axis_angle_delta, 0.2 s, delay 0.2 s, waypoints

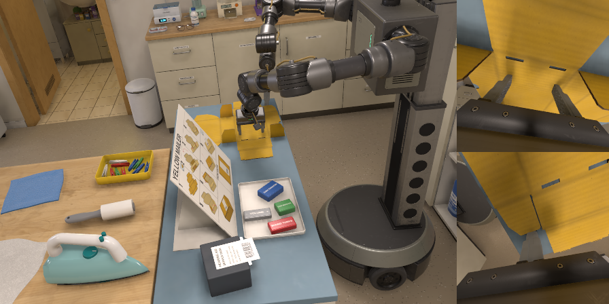R 490 -193 13, 6 -7 -100, 99 -8 6, 0. L 576 47 17, 1 -38 -92, 100 2 0, 82. Base. Camera 600 1461 882, 5 -83 -56, -99 1 -11

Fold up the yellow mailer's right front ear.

right position: 0.3 1.2 0.4; rotation: 0.60 0.75 -0.28 0.7; gripper: 0.0
left position: 0.0 -0.1 -1.8; rotation: 0.85 0.05 -0.53 0.6; gripper: 8.2
base: 0.0 0.0 0.0
